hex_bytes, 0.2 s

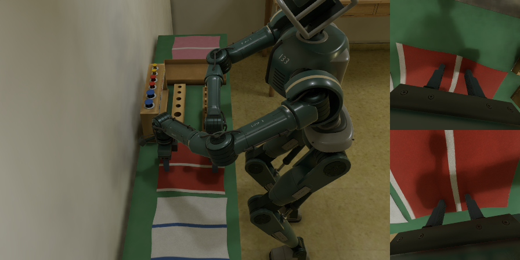R 27 1176 1027, 1 100 -1, 2 1 100, 45. L -155 1177 1044, -1 100 -2, 3 2 100, 46. Base. Camera 1195, -3 69 72, 100 4 0

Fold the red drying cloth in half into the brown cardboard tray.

80580281A80080080096C8007FB80B800800800941800800800
